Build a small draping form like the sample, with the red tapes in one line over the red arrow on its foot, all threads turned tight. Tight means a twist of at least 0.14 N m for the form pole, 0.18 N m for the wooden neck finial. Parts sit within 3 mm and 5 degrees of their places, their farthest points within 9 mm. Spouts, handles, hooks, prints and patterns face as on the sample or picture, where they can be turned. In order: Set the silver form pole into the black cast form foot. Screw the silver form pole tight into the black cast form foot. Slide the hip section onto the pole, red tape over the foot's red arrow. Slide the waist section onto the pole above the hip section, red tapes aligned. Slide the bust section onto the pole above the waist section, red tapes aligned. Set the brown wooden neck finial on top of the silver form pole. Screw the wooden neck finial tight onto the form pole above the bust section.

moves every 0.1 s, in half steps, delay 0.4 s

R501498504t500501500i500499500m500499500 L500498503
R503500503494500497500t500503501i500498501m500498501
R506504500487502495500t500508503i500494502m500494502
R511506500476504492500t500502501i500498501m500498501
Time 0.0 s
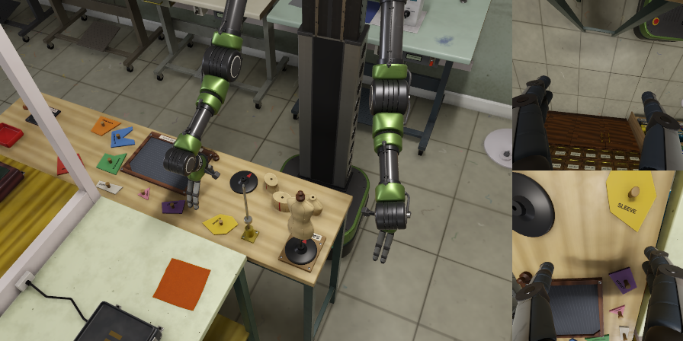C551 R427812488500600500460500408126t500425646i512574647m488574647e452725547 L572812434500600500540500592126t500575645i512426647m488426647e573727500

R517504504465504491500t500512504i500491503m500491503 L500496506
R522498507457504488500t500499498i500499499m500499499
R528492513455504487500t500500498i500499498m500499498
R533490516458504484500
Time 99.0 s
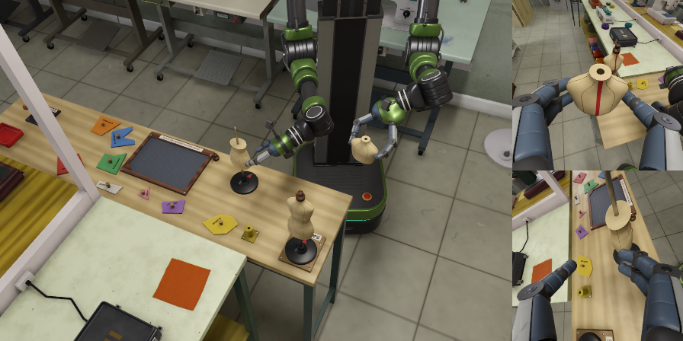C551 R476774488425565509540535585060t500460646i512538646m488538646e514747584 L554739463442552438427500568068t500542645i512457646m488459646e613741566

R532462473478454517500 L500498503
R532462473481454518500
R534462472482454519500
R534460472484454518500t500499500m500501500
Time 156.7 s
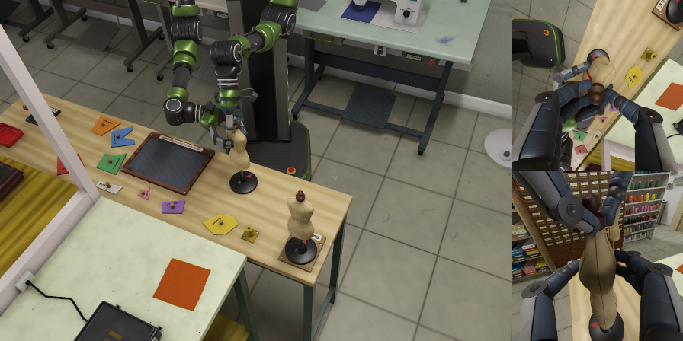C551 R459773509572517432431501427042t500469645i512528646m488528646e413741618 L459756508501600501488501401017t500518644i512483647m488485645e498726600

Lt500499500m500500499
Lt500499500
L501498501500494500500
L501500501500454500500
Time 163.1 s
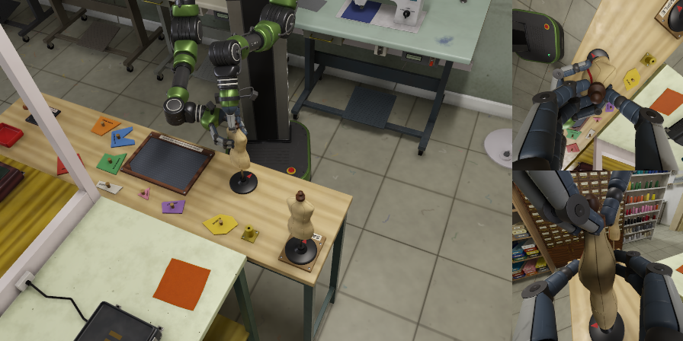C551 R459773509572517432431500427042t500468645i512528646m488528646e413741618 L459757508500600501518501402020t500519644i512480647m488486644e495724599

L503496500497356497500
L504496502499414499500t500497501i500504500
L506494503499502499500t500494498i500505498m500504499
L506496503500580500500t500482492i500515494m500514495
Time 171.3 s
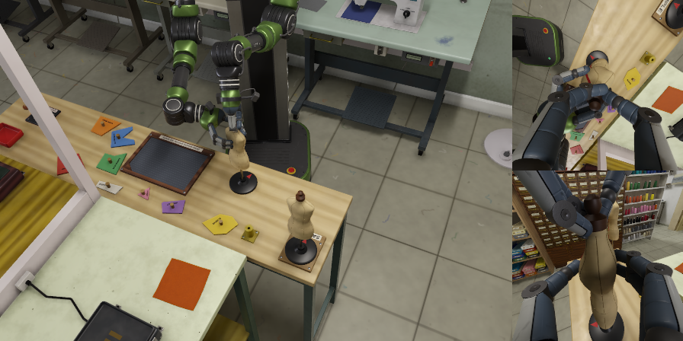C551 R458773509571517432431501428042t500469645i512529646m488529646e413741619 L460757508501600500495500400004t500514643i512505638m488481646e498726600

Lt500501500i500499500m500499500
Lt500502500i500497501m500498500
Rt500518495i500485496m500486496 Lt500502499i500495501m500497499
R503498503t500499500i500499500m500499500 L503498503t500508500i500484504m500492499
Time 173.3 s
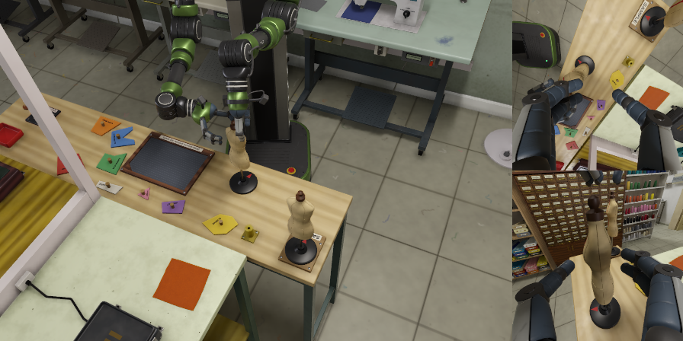C551 R447773520571517432431501428067t500457646i512541646m488541646e410746629 L467745492501600500494500400042t500530645i512471646m488471647e499713587

R494500511
hold
hold
hold
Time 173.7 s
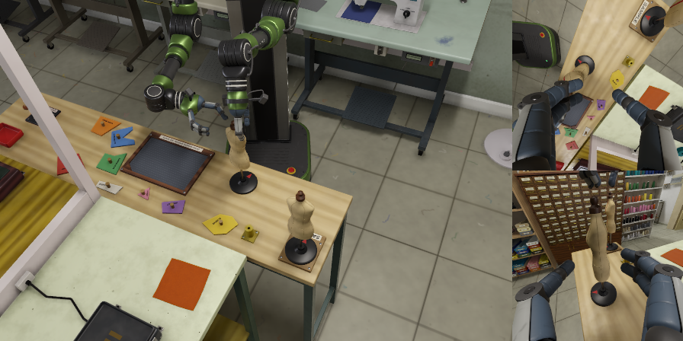C551 R439773528571517432431501428067t500457646i512541646m488541646e409748636 L467745492501600500494500400042t500530645i512471646m488471647e499713587

hold
hold
hold
hold
hold
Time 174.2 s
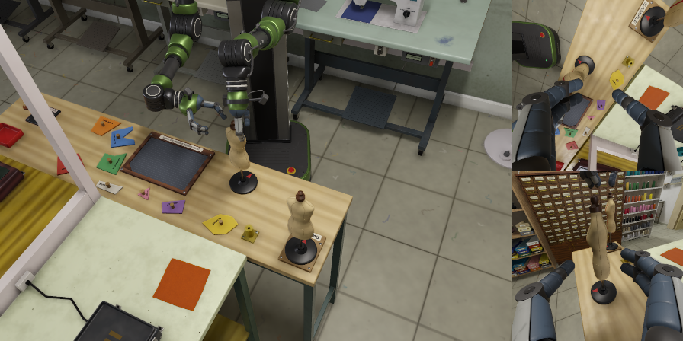C551 R439773528572517432431501428067t500457646i512541646m488541646e409748636 L467745492501600500494500400042t500530645i512471646m488471647e499713587

L504496502
hold
hold
hold
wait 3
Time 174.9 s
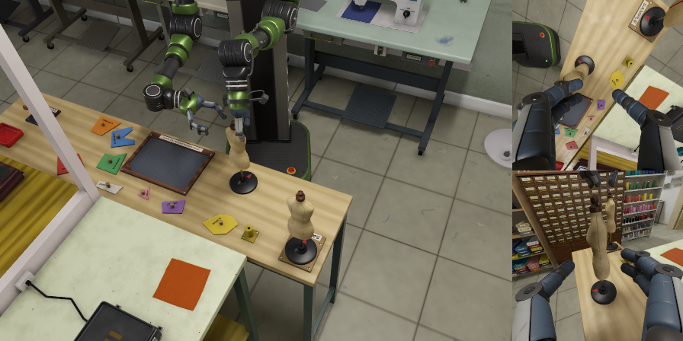C551 R439773528572517432431501428067t500457646i512541646m488541646e409748636 L468745492501600500494500400042t500530645i512471646m488471647e499713587

hold
hold
hold
hold
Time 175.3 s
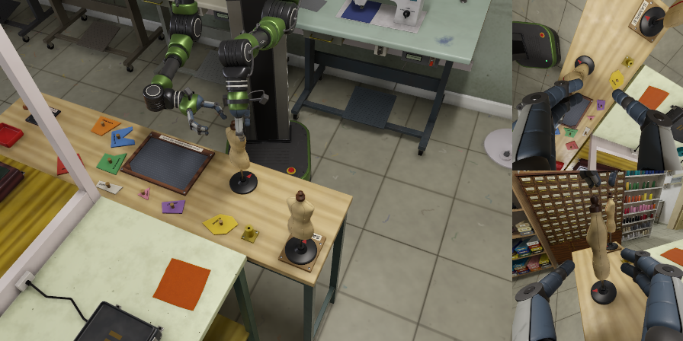C551 R439773528572517432431501428067t500457646i512541646m488541646e409748636 L468745492501600500494500400042t500530645i512471646m488471647e499713587

hold
hold
hold
hold
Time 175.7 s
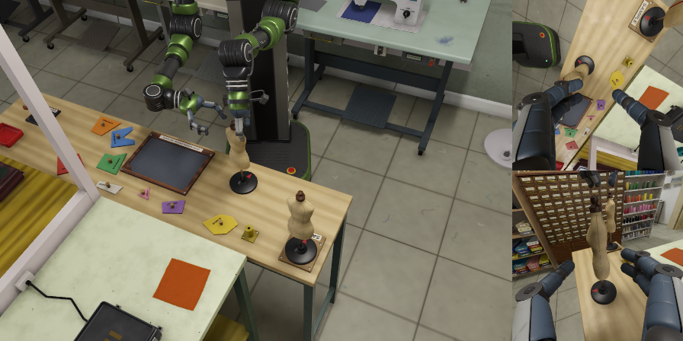C551 R439773528572517432431501428067t500457646i512541646m488541646e409748636 L468745492501600500494500400042t500530645i512471646m488471647e499713587

done
